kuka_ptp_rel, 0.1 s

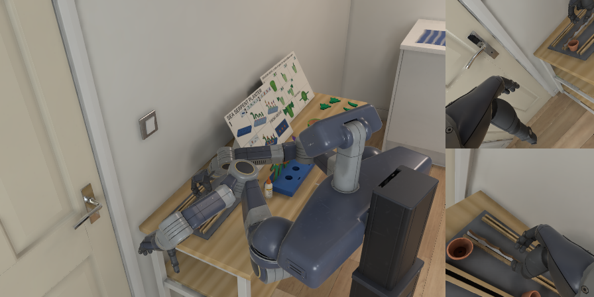R joints 15 81 -86 66 56 -60 42, 646 -18 833, 0 0 -100, 97 26 0, 22, tips 15 28 124, 24 65 125, 7 65 125, -10 41 66, -22 39 59. L joints -26 98 76 122 -67 -101 -91, 398 340 950, 0 0 -100, -100 0 0, 96, tips 15 12 123, 21 -106 124, 4 -106 125, -13 -107 122, -28 -104 102. Torso joints 467. Base. Camera -373 765 1891, 63 -55 -55, -69 -72 -5

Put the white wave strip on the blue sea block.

R: PTP_REL {A1 -0.04, A2 -0.57, A3 -0.19, A4 -0.18, A5 -0.48, A6 0.44, A7 0.10}
